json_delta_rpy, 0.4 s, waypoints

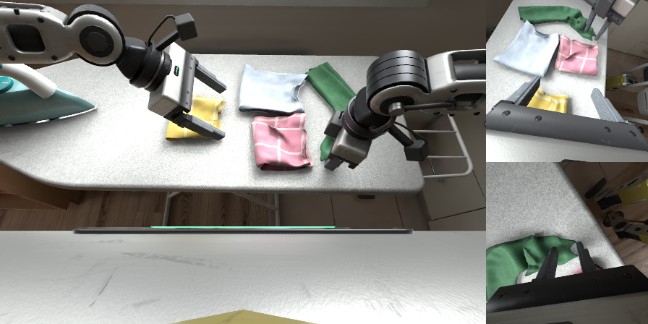R 306 -189 893, 1 0 -100, -89 46 -1, 36. L 369 47 965, 0 -67 -74, -100 -1 0, 98. Base. Head 0 66. Camera 99 0 1325, 41 0 -91, 0 -100 0

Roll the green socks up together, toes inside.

{"right": {"position": {"x": 0.0, "y": 0.0, "z": 0.1}, "rotation": {"roll": 0.1, "pitch": 0.2, "yaw": 0.0}}, "left": {"position": {"x": 0.3, "y": -0.1, "z": -0.4}}}
